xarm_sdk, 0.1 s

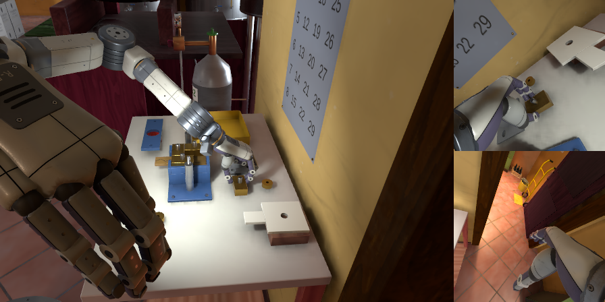R 624 -35 399, 0 0 -100, 100 0 0, 96, tips 15 -12 123, 21 106 124, 4 106 125, -13 107 122, -28 104 102. L 563 513 28, 6 4 -100, -87 -49 -7, 33, tips 16 -22 125, 24 -70 126, 6 -70 126, -10 -43 55, -22 -42 51. Base. Camera 785 -161 598, -30 77 -56, 92 38 3
right.set_servo_cartesian([623.5, -35.2, 398.8, -180.0, 0.0, 90.0])
right.set_gripper_position(850)
right.move_thumb(15.0, -12.0, 123.1)
right.move_index(21.1, 105.6, 124.2)
right.move_middle(4.0, 106.3, 125.3)
right.move_ring(-12.5, 106.7, 121.6)
right.move_little(-28.1, 104.4, 102.2)
left.set_servo_cartesian([563.4, 513.3, 27.8, -175.8, 0.0, -60.3])
left.set_gripper_position(290)
left.move_thumb(15.6, -22.2, 124.7)
left.move_index(24.1, -69.9, 126.3)
left.move_middle(6.3, -69.9, 125.6)
left.move_ring(-10.1, -43.3, 55.5)
left.move_little(-22.2, -42.1, 50.9)
base.move(0.0, 0.0, 0.0)

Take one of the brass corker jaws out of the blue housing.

right.set_servo_cartesian([623.8, -35.2, 398.6, -180.0, 0.0, 90.0])
left.set_servo_cartesian([562.6, 513.3, 27.2, -175.9, 0.1, -60.3])
left.set_gripper_position(384)
left.move_thumb(15.6, -15.2, 123.7)
left.move_index(24.1, -76.9, 125.3)
left.move_middle(6.3, -77.9, 124.6)
left.move_ring(-10.1, -42.3, 57.5)
left.move_little(-22.2, -41.1, 51.9)
base.move(0.1, 0.1, 0.0)
